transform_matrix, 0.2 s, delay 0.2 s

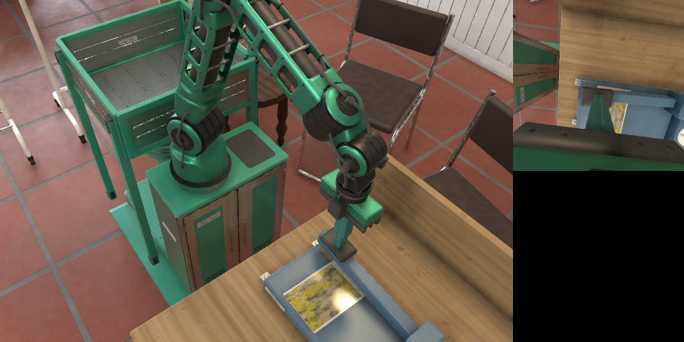R 744 17 119, 1 0 -100, 100 -1 1, 0. Camera 1083 -463 953, -54 40 -74, 59 81 0
matrix: 0.012 1.000 0.009 0.744 1.000 -0.012 0.000 0.017 0.000 0.009 -1.000 0.119; gripper: 0.000

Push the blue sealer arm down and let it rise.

matrix: 0.012 1.000 0.004 0.740 1.000 -0.012 0.000 0.018 0.000 0.004 -1.000 0.095
